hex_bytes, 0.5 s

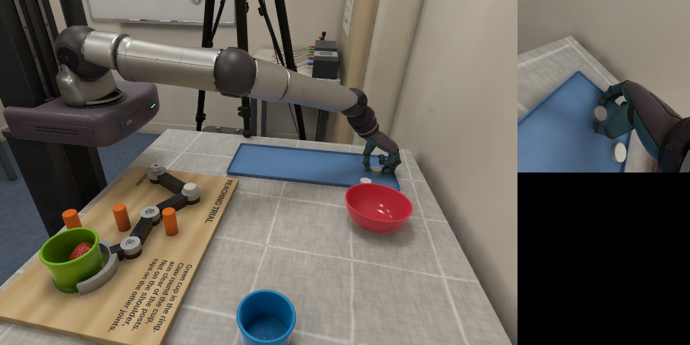R 367 478 820, 0 100 0, 100 0 -4, 39, tips 15 20 125, 24 73 125, 6 74 125, -10 40 66, -21 39 59. Base. Camera 498, 1 52 85, 100 -1 0

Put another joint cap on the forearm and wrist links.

800800800800800800DE580181E7F48017D9801800798801800800800800800800800800800
